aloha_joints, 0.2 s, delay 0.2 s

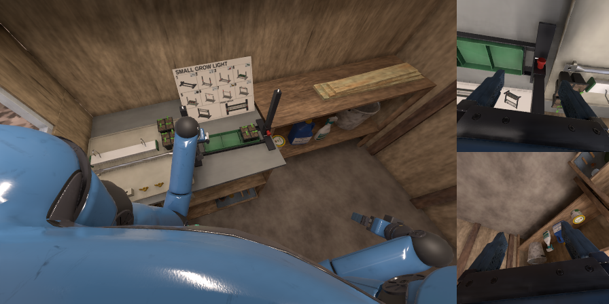R joints 54 -8 131 18 -103 -37, 332 -452 120, 42 -7 -91, 17 98 0, 94. L joints 5 2 127 -8 -108 19, 475 279 147, 34 16 -93, -46 89 -1, 94. Torso joints 682. Base. Camera 95 19 792, 49 14 -86, 27 -96 0
[0.087, 0.033, 2.211, -0.138, -1.877, 0.325, 1.00, 0.945, -0.145, 2.286, 0.309, -1.805, -0.646, 1.00, 0.682, 0.000, 0.000, 0.000]

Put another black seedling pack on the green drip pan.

[0.388, 0.040, 2.216, -0.047, -1.908, 0.087, 1.00, 0.943, -0.145, 2.286, 0.307, -1.804, -0.645, 1.00, 0.682, 0.000, 0.000, 0.000]
